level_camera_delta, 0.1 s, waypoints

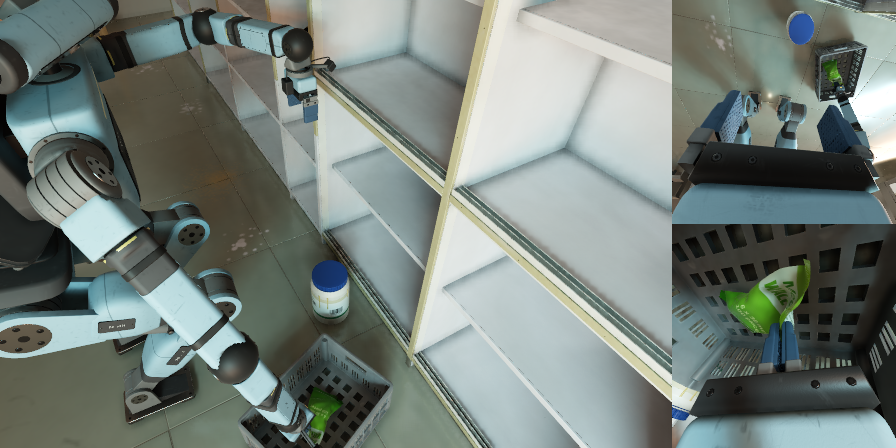R -114 1331 475, 17 96 22, -62 28 -73, 1. L -99 577 1041, 0 100 0, 48 0 -88, 94. Camera 1453, -1 70 71, 100 1 0

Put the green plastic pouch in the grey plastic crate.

R495529494501500498499 L500499500
